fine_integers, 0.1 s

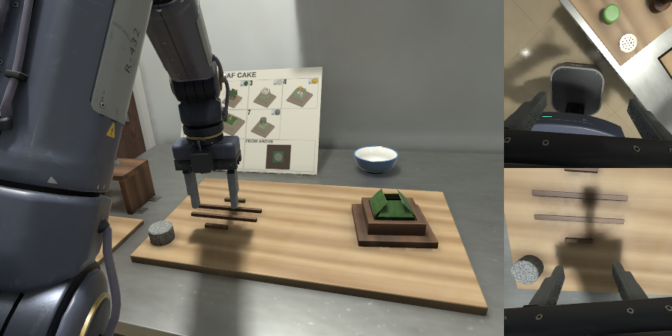R 381 -457 97, 0 0 -100, -58 -81 0, 65. L 370 -73 251, 0 0 -100, 0 -100 0, 110. Base. Camera -170 -294 403, 84 -37 -40, -44 -89 -9
38143,-45680,9666,29894,-9575,-22,6450,37019,-7303,25081,-31392,16,23,11000,0,0,0

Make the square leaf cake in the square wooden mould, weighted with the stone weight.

40625,-41043,9262,29930,-9580,-34,6450,37031,-7292,25077,-31407,16,8,11000,3,2,0
